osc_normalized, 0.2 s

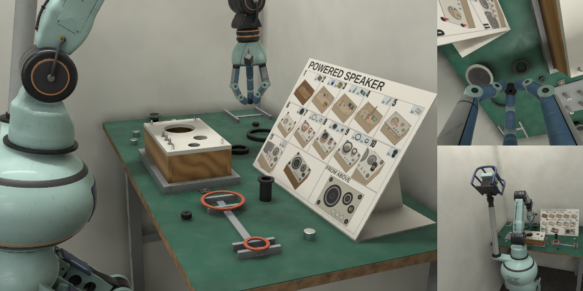R 465 10 149, 5 -4 -100, -60 80 -6, 15, tips 0 -15 146, 14 8 146, -14 8 147. Base. Camera -87 -1248 481, 33 89 -32, 94 -34 0

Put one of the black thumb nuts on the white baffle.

[-0.226, -0.271, -0.001, -0.005, 0.001, -0.007, 0.99, 0.000, 0.000, 0.000, 0.000, 0.000, 0.000, 0.000, 0.000, 0.000, 0.000, 0.000, 0.000]
